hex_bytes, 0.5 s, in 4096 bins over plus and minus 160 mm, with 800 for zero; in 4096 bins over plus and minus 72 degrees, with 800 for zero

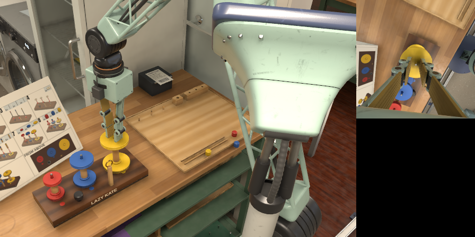R -180 825 970, 0 100 0, 82 0 -57, 23. Base. Camera 1012, 2 62 79, 100 -4 0

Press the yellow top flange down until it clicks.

7FF8008A0800800800DDC800800800
